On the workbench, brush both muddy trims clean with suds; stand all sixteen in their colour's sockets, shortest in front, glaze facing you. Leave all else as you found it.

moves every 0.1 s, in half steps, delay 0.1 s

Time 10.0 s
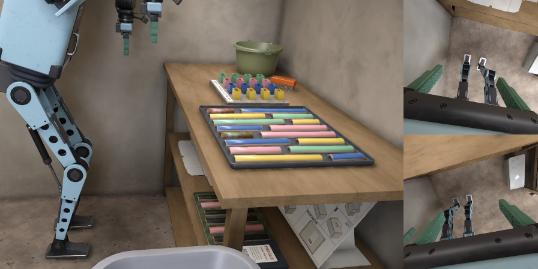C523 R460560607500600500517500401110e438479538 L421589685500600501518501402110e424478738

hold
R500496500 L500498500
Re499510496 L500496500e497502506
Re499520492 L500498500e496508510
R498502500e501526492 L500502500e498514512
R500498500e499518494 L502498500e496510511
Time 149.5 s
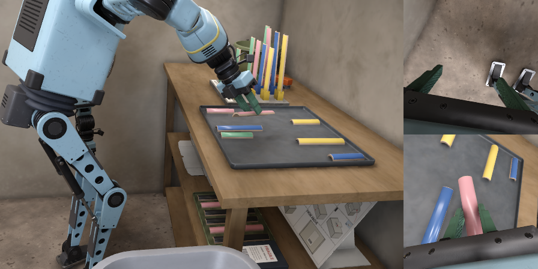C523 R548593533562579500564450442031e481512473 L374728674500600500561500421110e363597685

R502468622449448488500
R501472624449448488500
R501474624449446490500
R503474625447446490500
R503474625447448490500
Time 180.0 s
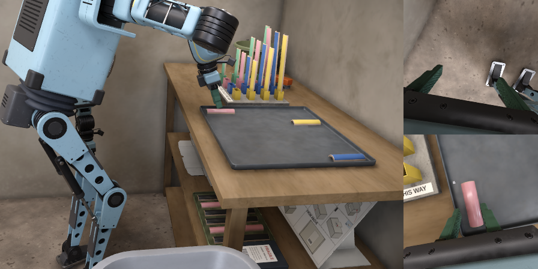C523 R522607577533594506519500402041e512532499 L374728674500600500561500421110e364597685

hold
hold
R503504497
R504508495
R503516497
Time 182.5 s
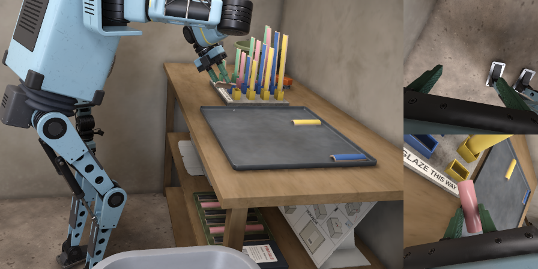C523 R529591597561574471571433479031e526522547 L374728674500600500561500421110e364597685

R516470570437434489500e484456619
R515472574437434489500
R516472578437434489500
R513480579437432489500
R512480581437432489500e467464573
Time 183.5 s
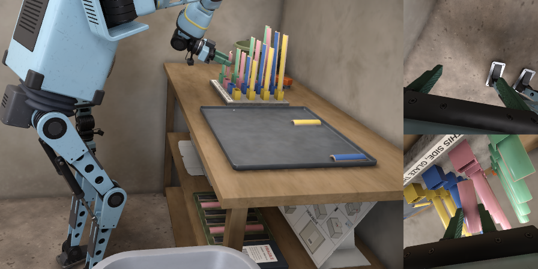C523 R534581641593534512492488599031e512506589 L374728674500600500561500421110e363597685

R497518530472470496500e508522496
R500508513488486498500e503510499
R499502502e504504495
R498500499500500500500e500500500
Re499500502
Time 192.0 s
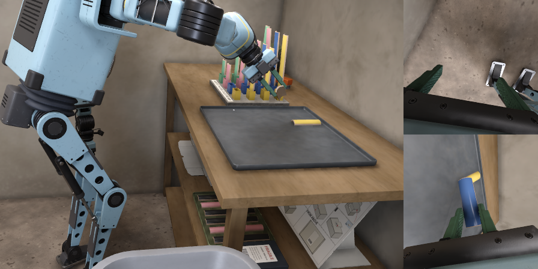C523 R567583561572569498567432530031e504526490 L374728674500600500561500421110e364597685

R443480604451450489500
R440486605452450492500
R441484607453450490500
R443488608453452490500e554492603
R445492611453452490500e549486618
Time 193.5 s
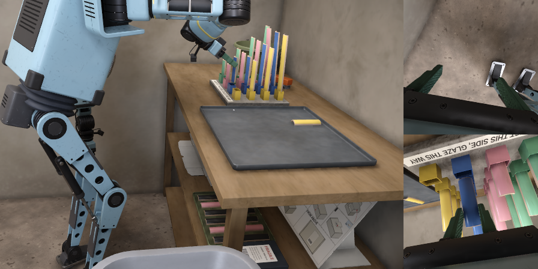C523 R538580627580558517478501598031e526521552 L374728674500600500561500421110e363597685

R498510499503500499500
R496522501
R496532501
R500538500500502500500
R502540501
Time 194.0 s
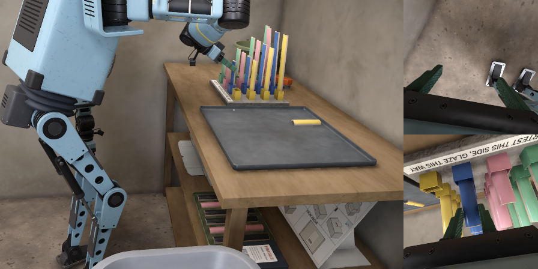C523 R537587627580557517479500598031e526525554 L374728674500600500561500421110e363597685

R500538500
R501522498
hold
hold
R500502500500500500510
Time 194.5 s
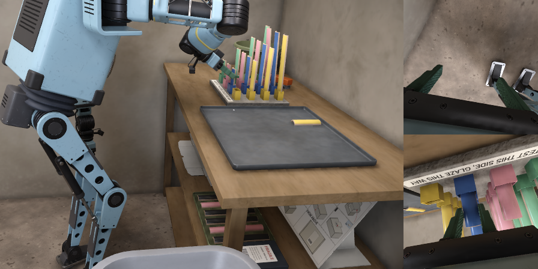C523 R537592627580557517479500598031e526528554 L374728674500600500561500421110e363597685

hold
hold
hold
R484494497
R455486490503504499500
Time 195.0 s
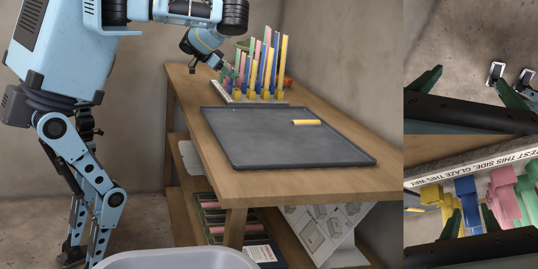C523 R536592626580557517479500598041e526528555 L374728674500600500561500421110e363597685

R451484470518520503500
R474492442543544509500e501524463
R510500419561562513500e499530429
R543506415565568512500e496528406
R563510419565568512500e490522398
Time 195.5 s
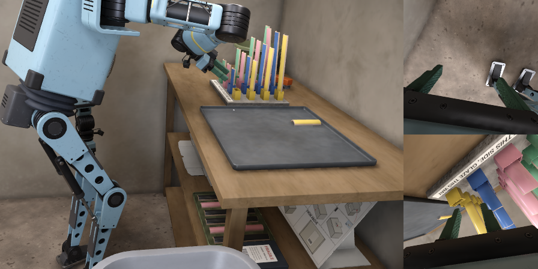C523 R534590610580559507522460589041e526534541 L374728674500600500561500421110e364597685

R572514424565566512500e485516401
R574514429565566512500e480510408
R578514432565568514500e477504418
R579514434567568514500e475498425
R578518436565566512500e475496432
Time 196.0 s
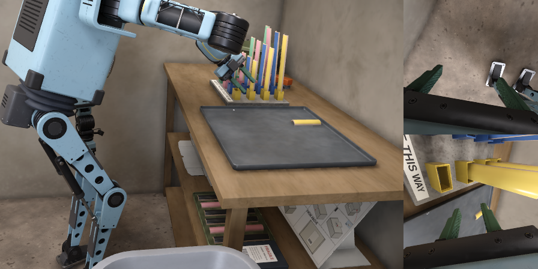C523 R555594591572569497568430520041e520536517 L374728674500600500561500421110e364597685

R581516441565566512500
R583516442567566513500
R585518443567566513500
R586520445565566512500
R589522448565566512500
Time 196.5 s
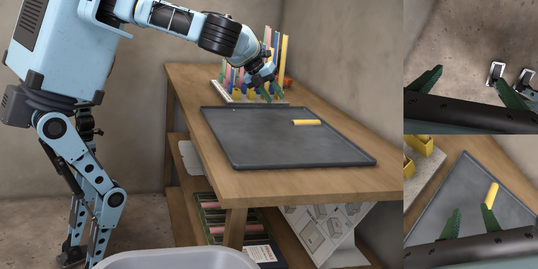C523 R578600575562579502561453436041e514536505 L374728674500600500561500421110e363597685

R591526451565566514500
R579528462557558511500
R557526478546546508500
R534518492530528505500
R513508498512512502500
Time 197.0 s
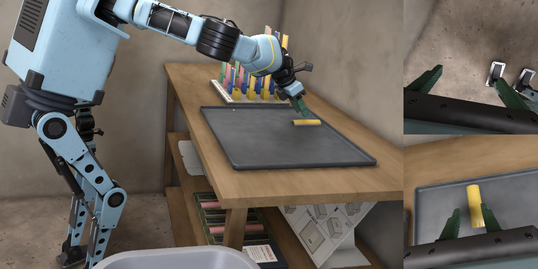C523 R597606566556582512523498403041e514539505 L374728674500600500561500421110e363597685

R502502501
hold
hold
R500506494500498500500
R502512486500496500500e499494496
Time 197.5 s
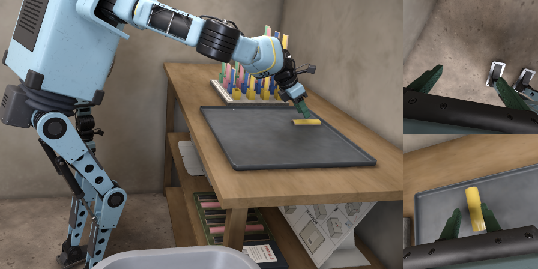C523 R597607566556582512522499403041e514539505 L374728674500600500561500421110e363597685

R502520488
R501524496
R500526500
R500520500
hold
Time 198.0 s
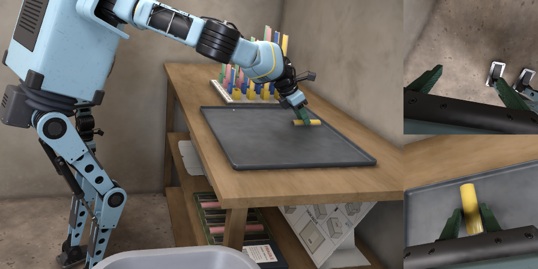C523 R597613564556582513524499403040e514540506 L374728674500600500561500421110e363597685

R498504499
hold
hold
R498504499499500502460
hold
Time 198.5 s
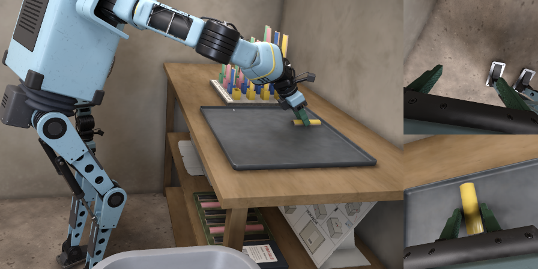C523 R597613564556582513524499403036e514540506 L374728674500600500561500421110e363597685

R500504500
hold
R498490499494494500500
R496464501486486498500
R483442507472470496500
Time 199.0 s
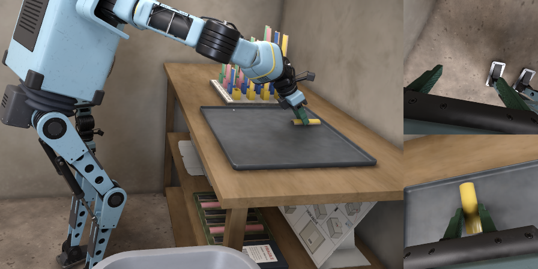C523 R597610564556582512528494404031e514539505 L374728674500600500561500421110e363598685

R459436517452450491500
R444442525439440487500
R439452529437436487500
R436458532437434487500
R435462534435434486500e505488506
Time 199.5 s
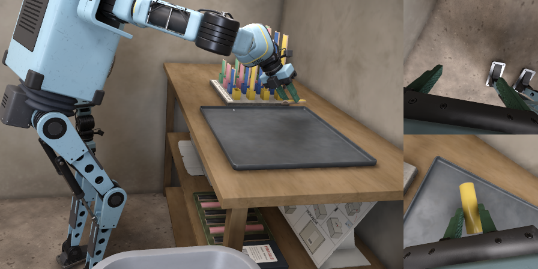C523 R582594571562578501568447449031e513534502 L374728674500600500561500421110e363597685

R436466537435436486500e509488511
R438468539437436487500e510492516
R437472541437436489500e511496518
R438472544437434487500e513496525
R436478545435434486500e514498528
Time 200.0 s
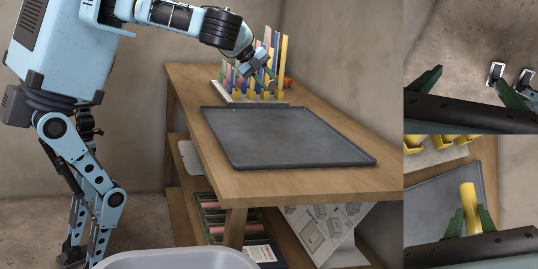C523 R564586582573568499564431533031e516532506 L374728673500600500561500421110e363598685

R437478547437434487500e515498532
R438480552437436489500e519496539
R439486556437436489500e521496546
R443490562437434487500e522492557
R446500567437434487500
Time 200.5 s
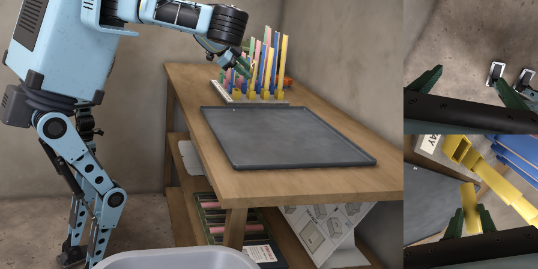C523 R547581596580559508515467593031e521530518 L374728674500600500561500421110e363597685

R459506565445442489500
R479514554457456491500
R493514536473472494500
R498508514488488498500
R499502502
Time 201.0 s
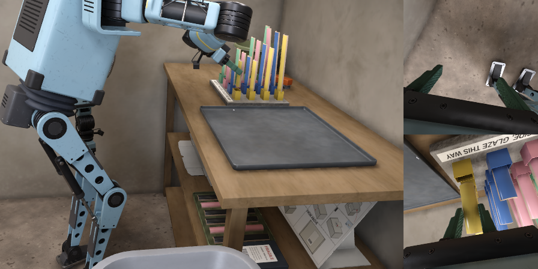C523 R541583608580557517479501598031e525530529 L374728674500600500561500421110e363597685

R500500500
hold
R500506500
R500518500503500499500
R500530500
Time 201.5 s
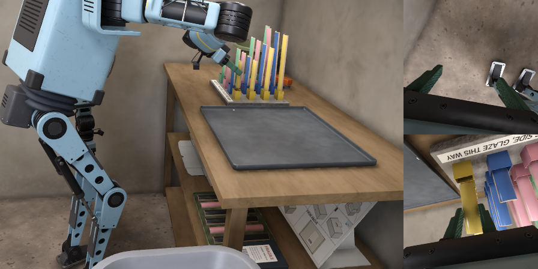C523 R541585608580557517479501598031e525531530 L374728674500600500561500421110e363597685

R500536500
R500540500
R500540500
R500530500
R500514500
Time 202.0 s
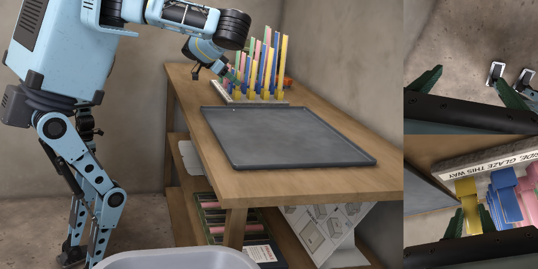C523 R541595608580557517479500598031e524536531 L374728674500600500561500421110e363597685

hold
hold
R500502500500500500519
hold
hold
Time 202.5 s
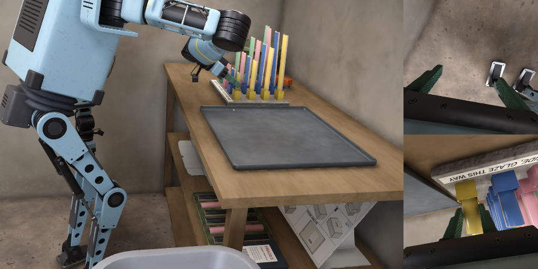C523 R541595608581557517479500598046e524536531 L374728674500600500561500421110e363597685

hold
R486494498e501494503
R459486491e502494507
R458482468500496500500
R488482431500490500500
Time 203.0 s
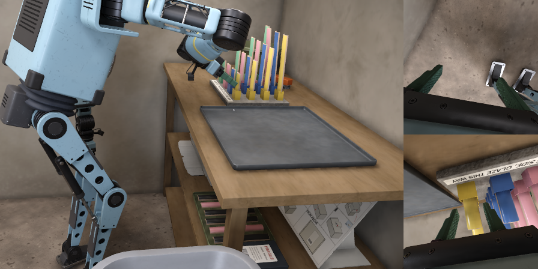C523 R534593605580557519477500597050e524535530 L374728674500600500561500421110e363597685

R524482409500486500500
R551484405500486500500
R567482412500486500500
R573476420502486501500
R566470435502490501500
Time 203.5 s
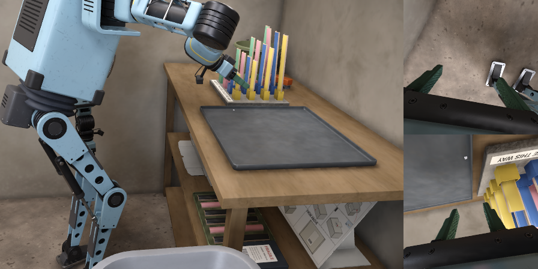C523 R548587581577557529465500594050e507528493 L374728674500600500561500421110e363597685

R553468456500494500500
R534476479
R514490494
hold
hold
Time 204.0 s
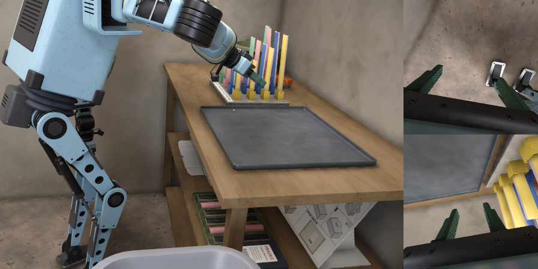C523 R556582575576557531462500593050e500527486 L374728674500600500561500421110e363597685

hold
hold
hold
hold
R501502498
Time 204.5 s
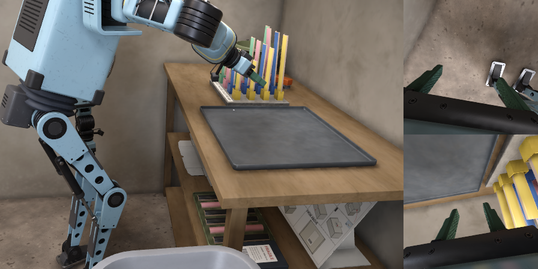C523 R556583575576557531463500593050e501527486 L374728674500600500561500421110e363597685

hold
hold
hold
hold
hold
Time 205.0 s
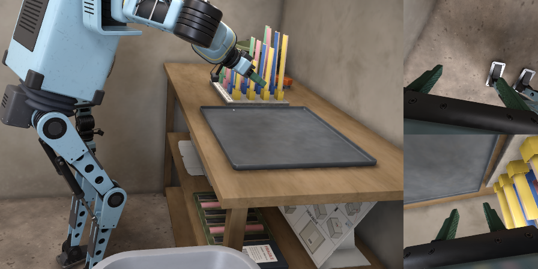C523 R556583575576557531463500593050e500527486 L374728674500600500561500421110e363597685

hold
hold
hold
hold
hold
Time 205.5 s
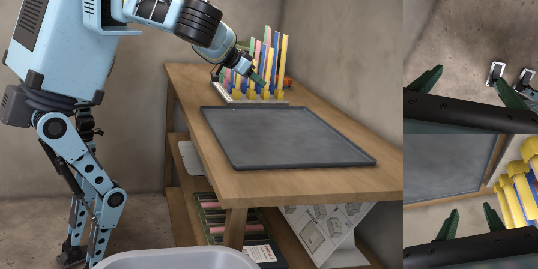C523 R556583575576557531463500593050e500527486 L374728674500600500561500421110e363597685

hold
hold
hold
hold
hold
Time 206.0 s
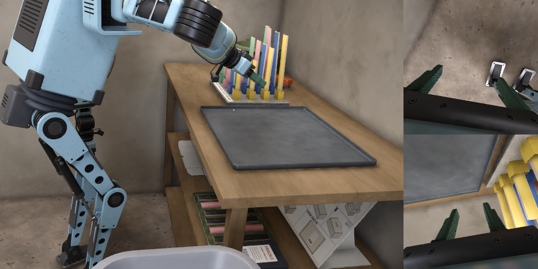C523 R556583575576557531463500593050e500527486 L374728674500600500561500421110e363597685

done
